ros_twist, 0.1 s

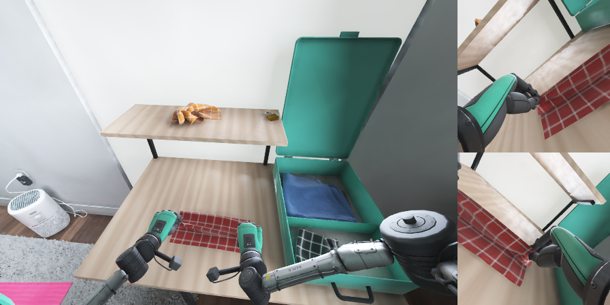R 404 -9 55, 47 1 -88, 88 11 47, 0, tips 14 45 124, 23 50 126, 4 50 126, -13 47 122, -27 49 109. L 417 240 58, 47 -2 -88, -88 10 -47, 0, tips 19 -51 123, 23 -59 128, 5 -41 122, -13 -47 122, -28 -49 109. Base. Head 6 37. Camera 98 9 676, 77 8 -63, 11 -99 0

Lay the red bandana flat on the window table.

right_twist: {linear: {x: -0.020, y: 0.000, z: -0.009}, angular: {x: 0.00, y: 0.00, z: 0.00}}
right_gripper: {position: 0.000}
right_thumb: {thumb_x: 0.000, thumb_y: 0.000, thumb_z: 0.000}
right_index: {index_x: 0.000, index_y: 0.000, index_z: 0.000}
right_middle: {middle_x: 0.000, middle_y: 0.000, middle_z: 0.000}
right_ring: {ring_x: 0.000, ring_y: 0.000, ring_z: 0.000}
right_little: {little_x: 0.000, little_y: 0.000, little_z: 0.000}
left_twist: {linear: {x: -0.021, y: 0.003, z: -0.007}, angular: {x: 0.00, y: 0.00, z: 0.00}}
left_gripper: {position: 0.000}
left_thumb: {thumb_x: 0.000, thumb_y: 0.000, thumb_z: 0.000}
left_index: {index_x: 0.000, index_y: 0.000, index_z: 0.000}
left_middle: {middle_x: 0.000, middle_y: 0.000, middle_z: 0.000}
left_ring: {ring_x: 0.000, ring_y: 0.000, ring_z: 0.000}
left_little: {little_x: 0.000, little_y: 0.000, little_z: 0.000}
cmd_vel: {linear: {x: 0.000, y: 0.000}, angular: {z: 0.00}}
head: {pan: 0.00, tilt: 0.00}
